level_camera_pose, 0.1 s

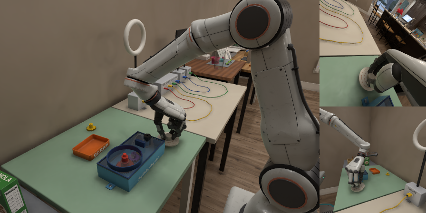R 55 491 757, -1 100 3, 96 0 29, 18, tips 21 44 176, 34 83 177, 9 85 179, -14 61 80, -31 59 73. Camera 527, 2 43 90, 100 -4 0
R514623439499600503596500529018t500500500i500500500m500500500r500500500l500500500

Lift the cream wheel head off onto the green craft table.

R514624439499600503596500529003t501522493i498489496m499486494l501500500
